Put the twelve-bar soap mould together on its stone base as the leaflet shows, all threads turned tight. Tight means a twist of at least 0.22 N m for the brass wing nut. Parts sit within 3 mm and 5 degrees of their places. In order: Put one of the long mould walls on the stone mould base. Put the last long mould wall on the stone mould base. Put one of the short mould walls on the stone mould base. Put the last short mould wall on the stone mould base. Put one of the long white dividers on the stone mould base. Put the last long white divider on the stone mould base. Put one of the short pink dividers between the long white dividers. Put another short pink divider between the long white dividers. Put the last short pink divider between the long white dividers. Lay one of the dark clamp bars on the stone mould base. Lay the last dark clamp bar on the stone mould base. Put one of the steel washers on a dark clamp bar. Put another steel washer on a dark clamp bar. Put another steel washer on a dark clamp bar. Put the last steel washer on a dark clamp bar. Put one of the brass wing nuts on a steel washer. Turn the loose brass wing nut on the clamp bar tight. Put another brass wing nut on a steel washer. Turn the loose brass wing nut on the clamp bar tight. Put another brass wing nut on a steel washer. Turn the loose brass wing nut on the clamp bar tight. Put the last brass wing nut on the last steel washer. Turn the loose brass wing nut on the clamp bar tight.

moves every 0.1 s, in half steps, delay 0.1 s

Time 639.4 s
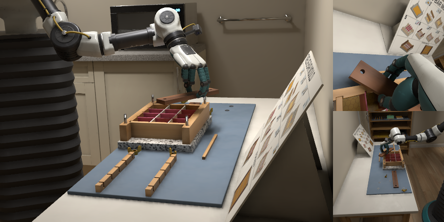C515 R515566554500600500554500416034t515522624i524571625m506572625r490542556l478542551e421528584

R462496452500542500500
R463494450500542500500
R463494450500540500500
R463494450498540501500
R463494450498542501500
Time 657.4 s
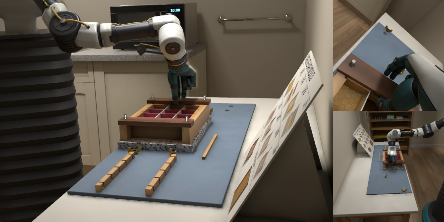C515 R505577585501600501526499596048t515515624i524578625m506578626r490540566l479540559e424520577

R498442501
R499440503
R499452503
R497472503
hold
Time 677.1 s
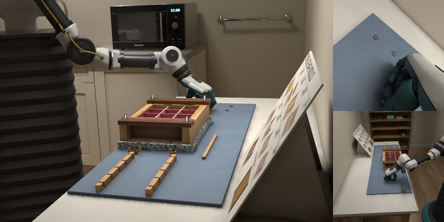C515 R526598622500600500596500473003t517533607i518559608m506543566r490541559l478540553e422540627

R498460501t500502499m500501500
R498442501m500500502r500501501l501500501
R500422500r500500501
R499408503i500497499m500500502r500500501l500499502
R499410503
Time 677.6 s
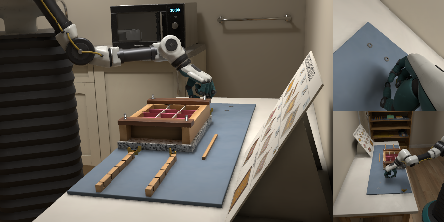C515 R526585622500600500596500473003t517533607i518559608m506544567r490541559l479541554e422540625

R498424501
R498450501
R498476501
hold
hold
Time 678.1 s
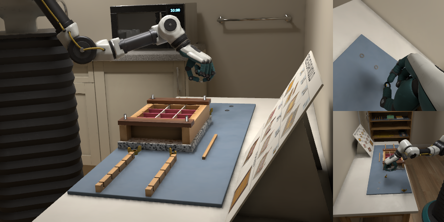C515 R526572622500600500596500473003t517533607i518559608m506544567r490541560l478540555e424539625

hold
R493496471500502500500
R487494439500506500500
R482494408500508500500
R480496394500510500500
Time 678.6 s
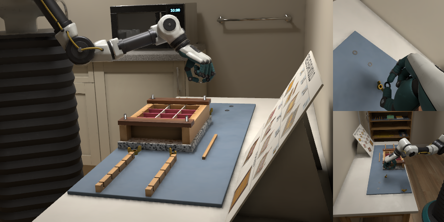C515 R524572612500600500595500470003t517533607i518559608m506544567r490541560l478540555e422540616

R480496388500512500500
R480494388500512500500
R478494388500510500500
R478494388500510500500
R478494388500512500500
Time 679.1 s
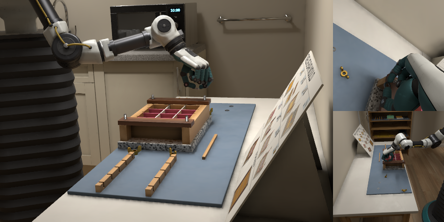C515 R519572583500600500592500461003t517533607i518559608m506544567r490541560l478540555e417535593

R480494388500512500500
R480494388500512500500
R480496388500510500500
R481494390497510499500
R480494388497512499500
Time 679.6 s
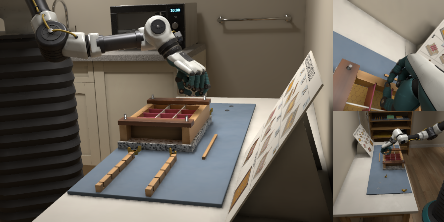C515 R515571555500600500588501452003t517533607i518559608m506544567r490541560l478540555e412525574

R480494388500512500500
R480494388500512500500
R480496388500510500500
R480498394500510500500
R483506417497508499500
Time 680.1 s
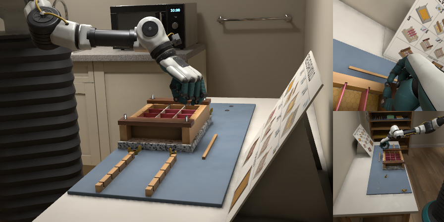C515 R510571529499600501583501445003t517533607i518559608m506544567r490541560l478540555e412517565

R489514444497506499500t500503499i501496498
R492514475l501501499
Rt500504498i501495497m500500499r500501499
R497498503t500503498i501496498
Ri500497498
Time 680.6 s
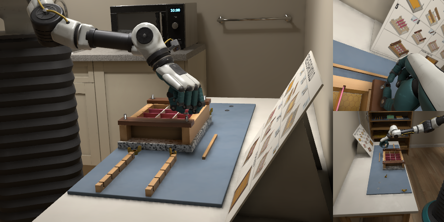C515 R509574519500600500581500442003t517533607i518559608m506544567r490542559l479541554e414515565

Rm500500501r500499501
Rl500499501
R500498504
R498500505
R498502505
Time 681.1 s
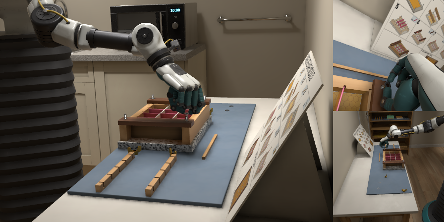C515 R509574519500600500581500442003t517533607i518559608m506544567r490541560l479540555e415515566

R497502503
R499504503
R499504503
R499504503
hold
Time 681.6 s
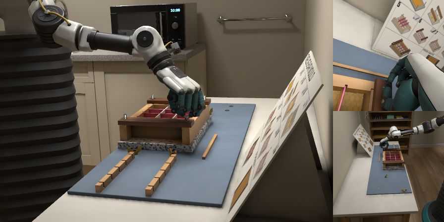C515 R509576519500600500581500442003t517533607i518559608m506544567r490541560l479540555e416516567

hold
R497498503
hold
hold
R497498503
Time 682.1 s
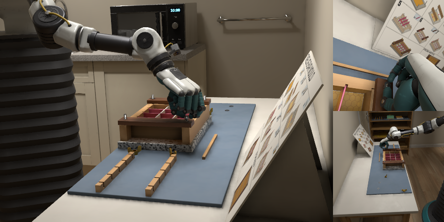C515 R509577519500600500581500442003t517533607i518559608m506544567r490541560l479540555e416516567

R497502503
R497506503
R499504503t500502499i501497499
R498502501t500501500i500499500
Rt500499500i500501500
